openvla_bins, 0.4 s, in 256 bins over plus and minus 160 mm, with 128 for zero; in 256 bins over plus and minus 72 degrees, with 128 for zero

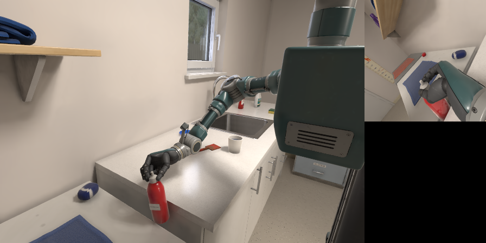R -98 178 640, -14 55 -83, -99 -6 13, 18, tips 14 26 124, 19 58 125, 5 60 125, -10 43 55, -22 42 51. Camera 1375, 3 -96 -29

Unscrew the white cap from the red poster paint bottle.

123 137 111 144 131 124 6 127 128 128 129 130 129 128 128 128 128 128 128 128 128 128
